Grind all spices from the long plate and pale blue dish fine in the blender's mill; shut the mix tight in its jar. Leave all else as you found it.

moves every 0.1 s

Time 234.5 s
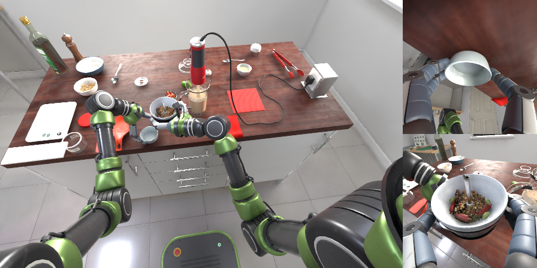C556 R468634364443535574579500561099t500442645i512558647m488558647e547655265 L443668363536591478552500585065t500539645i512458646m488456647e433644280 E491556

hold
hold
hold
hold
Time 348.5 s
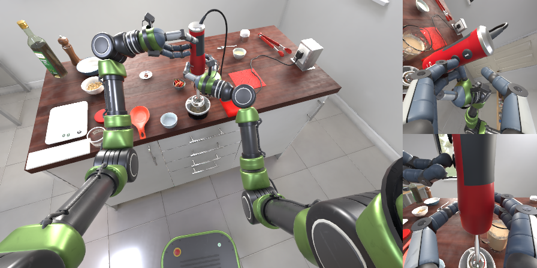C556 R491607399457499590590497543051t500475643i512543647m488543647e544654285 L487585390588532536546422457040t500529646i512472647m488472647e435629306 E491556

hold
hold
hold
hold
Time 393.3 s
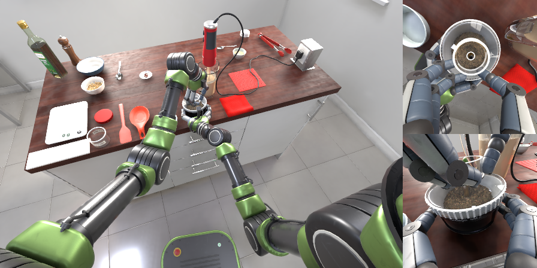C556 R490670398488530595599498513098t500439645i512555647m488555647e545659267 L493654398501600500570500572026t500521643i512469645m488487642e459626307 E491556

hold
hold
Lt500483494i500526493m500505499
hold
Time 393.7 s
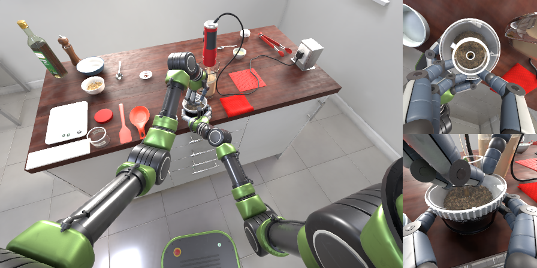C556 R496662398488530595599499513098t500439645i512555647m488555647e551651267 L499647399501600499570500571024t500520643i512469645m488489641e466618307 E491556

L500499499500500500500i500527493
Lm500502500
L499499499
Lt500483494i500529492m500502500
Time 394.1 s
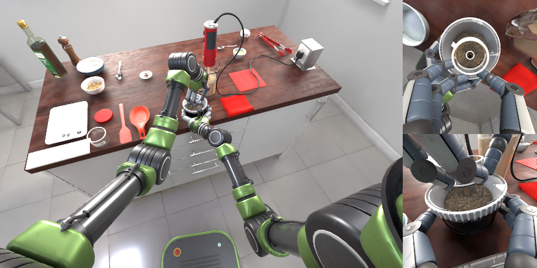C556 R497662398488530595599499513098t500439645i512555647m488555647e551651267 L500647398500600498570501571022t500519643i512469646m488492641e466618307 E491556

hold
L500499499500500500500
hold
hold
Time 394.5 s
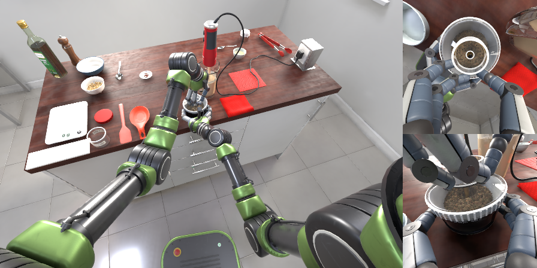C556 R497662398488530595599499512098t500439645i512555647m488555647e551651266 L500647398500600498570501571021t500519643i512469646m488494641e466618307 E491556

Lt500483494i500530491m500501500
hold
L498499500t500487495i500523494
L493500502502499500500t500496499i500508499
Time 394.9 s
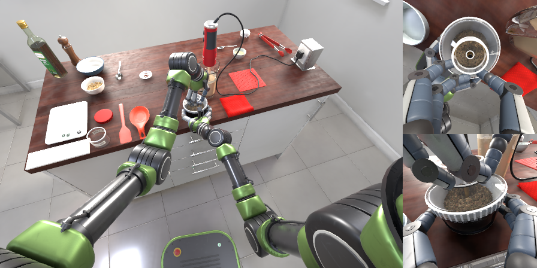C556 R497662398488530595599500512098t500439645i512555647m488555647e551651266 L500647398501600498570501571020t500519644i512469646m488495641e466618307 E491556

L489501504502498500500t500501500i500499500m500499500
Rt500532500i500480500m500478499 L488501505t500502499i500498500m500497500
Lt500502499i500497500m500495500
L491503503501499501500t500503499i500495500m500494500
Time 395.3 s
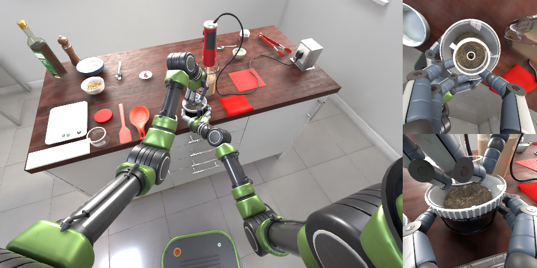C556 R490670398489530595599499512098t500439645i512555647m488555647e545659266 L493654398501600499569500572027t500523644i512467646m488492641e459626306 E491556

Lt500514501i500486500m500477504
Lt500527501i500474500m500470506
Lt500532501i500471499m500468505
Lt500524500i500488500
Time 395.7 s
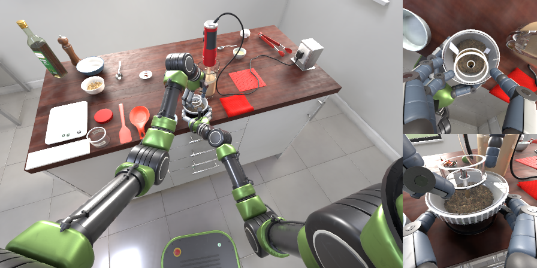C556 R497663398488531594599500512098t500440645i512556647m488556647e551651266 L497647400500600500569500573073t500545645i512446647m488465646e465618307 E491556

Lt500505500i500503500m500488500
Lt500496501i500511501
Lt500493501i500510500m500497500
hold
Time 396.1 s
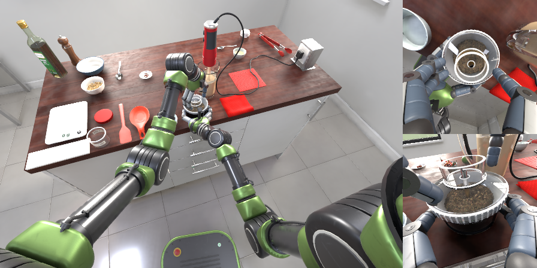C556 R497663397489530595599500512098t500440645i512556647m488556647e551651266 L497647399500600500568500573081t500550646i512451646m488454646e465619307 E491556

hold
hold
hold
L499498499
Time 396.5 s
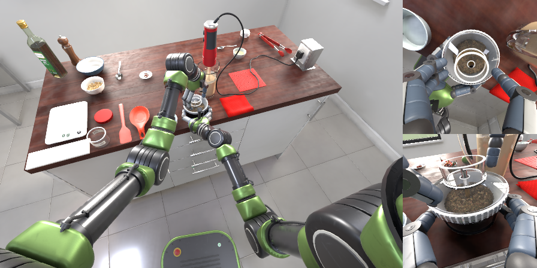C556 R497663397489530595599500512098t500440645i512556647m488556647e551651266 L497647399500600500569500573079t500549646i512452646m488453646e465619307 E491556

hold
hold
L498499499
hold
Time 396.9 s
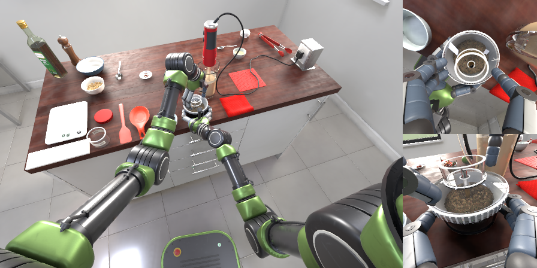C556 R497663397489530595599500512098t500440645i512556647m488556647e551651266 L497647399500600500569500573079t500549646i512452646m488453646e465619307 E491556

L498499500
hold
L499498499
L499498499
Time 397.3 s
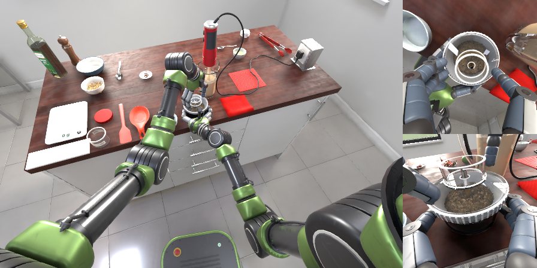C556 R497663397489530595599500512098t500440645i512556647m488556647e551651266 L496647400500600500569500573079t500549646i512452646m488453646e464618307 E491556

hold
L499499499
L499499499
hold
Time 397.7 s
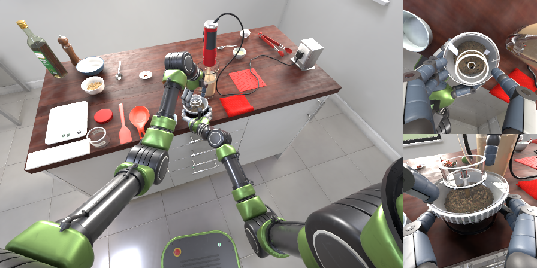C556 R497663397489530595599500512098t500440645i512556647m488556647e551651266 L496647400500600500569500573079t500549646i512452646m488453646e464618307 E491556

hold
hold
hold
L500500499
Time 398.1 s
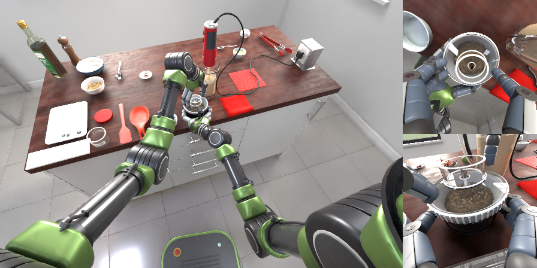C556 R497663397489530595599500512098t500440645i512556647m488556647e551651266 L496647400500600500569500573079t500549646i512452646m488453646e464618307 E491556

hold
hold
hold
Rt500523501i500484500m500482500 L499499499500507500500t500496500i500505500m500504500
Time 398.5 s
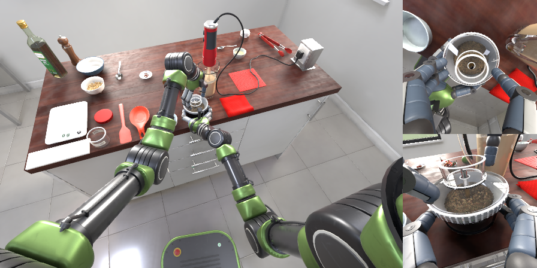C556 R497663397489530595599500512098t500440645i512556647m488556647e551651266 L496647400500600500569500573079t500549646i512452646m488453646e464618307 E491556

Rt500508501i500494500m500494500 L499499499500514500500
Rt500499500i500501500m500501500 L499499500500520500500t500498500i500503500m500502500
Rt500498500i500502501m500502500 L500499500500522500500t500491499i500507500m500507500
Rt500497500i500503501m500503500 L500499500500523500500t500498500i500502500m500502500
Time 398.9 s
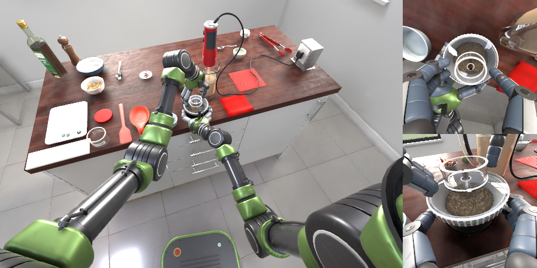C556 R497663397489531594599500512103t500438645i512559646m488558647e551651266 L496647400500600500582500557067t500542645i512458646m488458646e464616309 E491556

Rt500496500i500503500m500504500 L499499499500523499500i500500501m500501500
Ri500503500m500504500 L499499499500523499500t500503500i500498500m500498500
Rt500499500 L499500499500522499500
R499500500i500502500 L500499499500522500500
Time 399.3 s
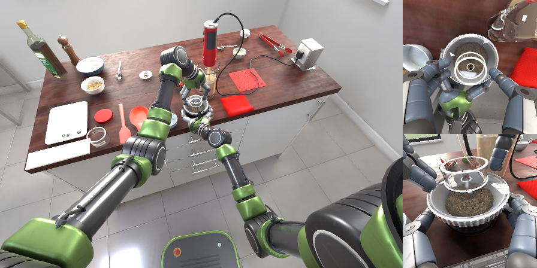C556 R497663397489531594599500512110t500435645i512562647m488562647e551651266 L496647400500600500594500534069t500544645i512457646m488458646e463613311 E491556

R499500501t500501501 L500499499500522500500
R499499502 L500499499500523500500
R499499502 L500499499500523500500
R499499502 L500499499500523500500
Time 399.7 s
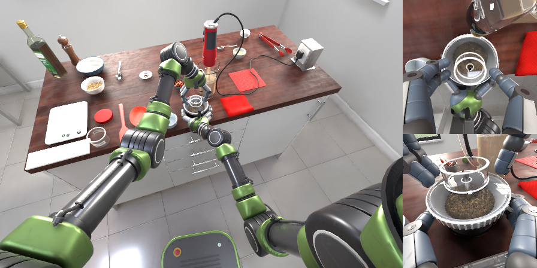C556 R497663398489531594599500512110t500436646i512563647m488562647e551651267 L496647400500600500600500509070t500544645i512457646m488458646e462609315 E491556

R499499502 L500499499500522500500
R499499502 L499499499500522500500
R499499502 L499499499500521499500
L500499499500516499500
